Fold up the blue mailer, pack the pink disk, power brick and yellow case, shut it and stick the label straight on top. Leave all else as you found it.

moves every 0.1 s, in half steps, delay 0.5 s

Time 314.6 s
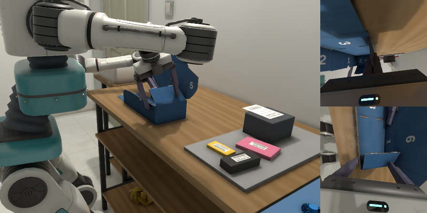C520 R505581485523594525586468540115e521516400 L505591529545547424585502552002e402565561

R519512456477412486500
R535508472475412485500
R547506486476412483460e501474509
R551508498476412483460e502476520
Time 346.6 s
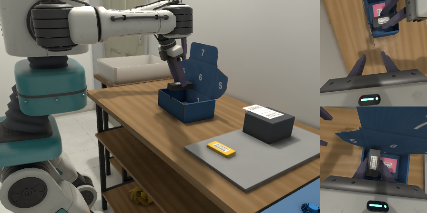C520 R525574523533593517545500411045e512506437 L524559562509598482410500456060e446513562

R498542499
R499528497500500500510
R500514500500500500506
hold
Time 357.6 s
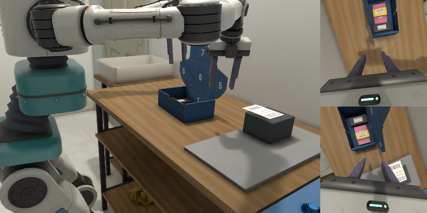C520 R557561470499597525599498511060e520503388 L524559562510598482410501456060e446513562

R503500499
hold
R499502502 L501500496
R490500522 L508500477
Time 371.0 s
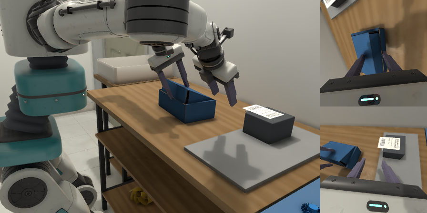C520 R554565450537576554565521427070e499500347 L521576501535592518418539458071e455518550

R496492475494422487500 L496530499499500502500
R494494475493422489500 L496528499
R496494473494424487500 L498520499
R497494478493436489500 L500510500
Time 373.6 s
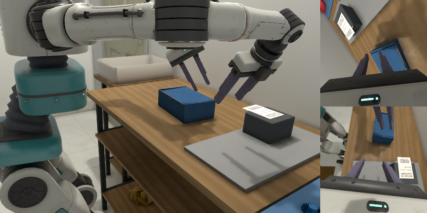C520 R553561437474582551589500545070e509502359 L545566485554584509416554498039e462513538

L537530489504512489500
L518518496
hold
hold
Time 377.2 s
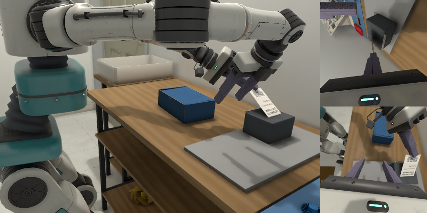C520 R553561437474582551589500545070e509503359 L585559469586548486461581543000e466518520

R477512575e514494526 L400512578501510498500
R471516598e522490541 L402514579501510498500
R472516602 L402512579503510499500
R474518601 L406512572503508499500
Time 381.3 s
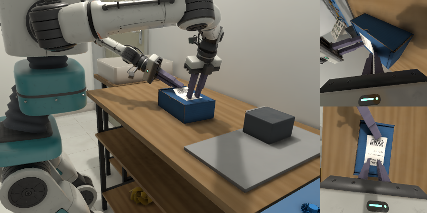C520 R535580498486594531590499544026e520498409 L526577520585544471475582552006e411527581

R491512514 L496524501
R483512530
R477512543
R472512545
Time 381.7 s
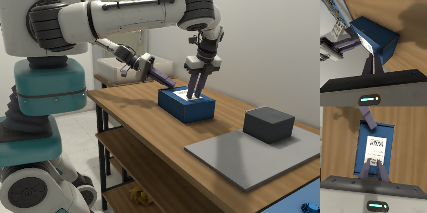C520 R535580498486594531590499544026e520498409 L517577525585544471475582552006e400525584

R472512545
R474512544
R474512546
R475512542
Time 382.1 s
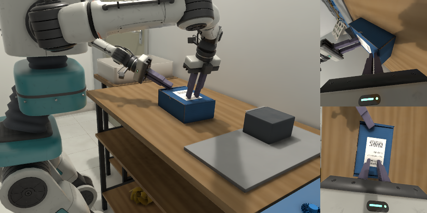C520 R535580500486594531590499543026e520498411 L515578526586542471477582552005e397527584

R476512540
R476512540
R478512541e486506540
R475510542
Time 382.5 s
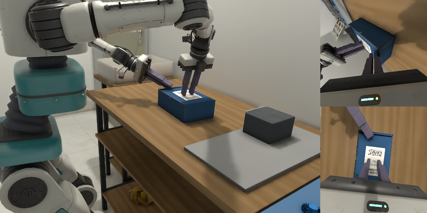C520 R530580509486594530590499543026e518498419 L515578526586542472477582552005e397527584

R481510530
hold
hold
hold
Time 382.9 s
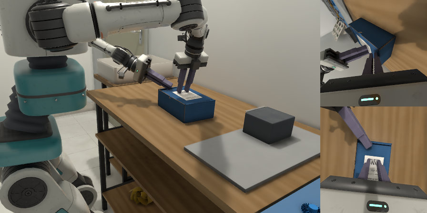C520 R526580517486594530590499543026e516499426 L515578526586542472477582552005e397527584

R504474489 L497482503496500511500
R511442474501498503540 L492448512492500518540
R520432460502500501540 L488436530495500515540e492402512
R523448451499500502540 L478450539495502513540
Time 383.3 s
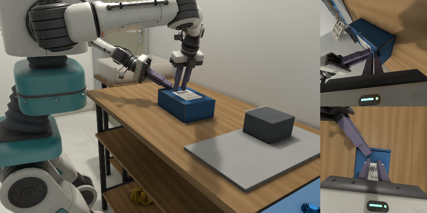C520 R523580522486594531590499544026e514499431 L515578526586542472477582552005e397527584

R524462453499500502540 L480464542494502513540e477426501
R522472461500498500540 L483472537494500511525
R515478467500498500537 L485480531496500507500
R515482469 L485482531497500508500e490454492
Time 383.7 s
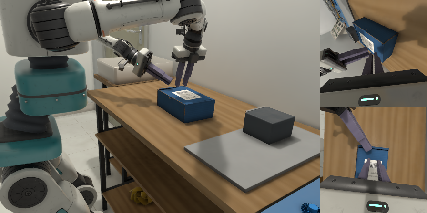C520 R525572519485594531590499544026e515496428 L514571528582548470470582549006e398518585

R515482469 L487484532497498508500e478484497
R517478468 L485482531497498509500e468514502
R519474464 L482478534494500513500e465526503
R513482473 L485484525494502511500e478518501
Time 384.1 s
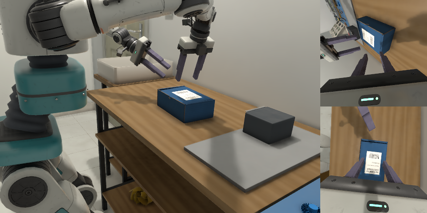C520 R530564509485594531590500545082e517491418 L510564537578553467464581546046e393501586

R506494487
L499500502499500502500
hold
L500500500
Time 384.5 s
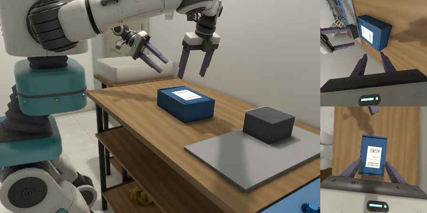C520 R533560502485594531590500545090e518489412 L506559544575557467459580544050e388497585

hold
hold
hold
hold
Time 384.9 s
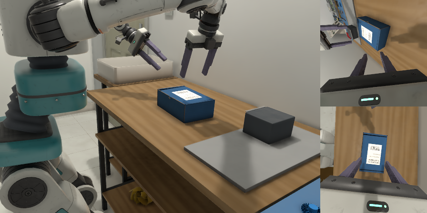C520 R535558499485594531589500545090e518488409 L505558546573559465456579543050e385499585

hold
hold
hold
hold
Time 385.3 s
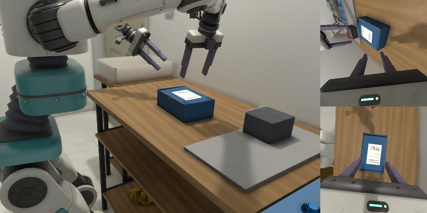C520 R534558499485594531589500545090e518488409 L505558546573559465456579543050e385499585

hold
hold
hold
hold
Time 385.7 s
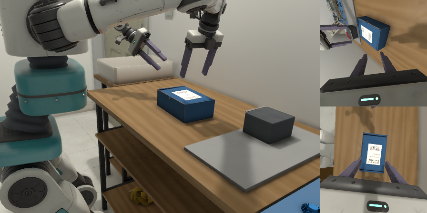C520 R534558499485594531589500545090e518488409 L505558546573559465456579542050e385499585

done
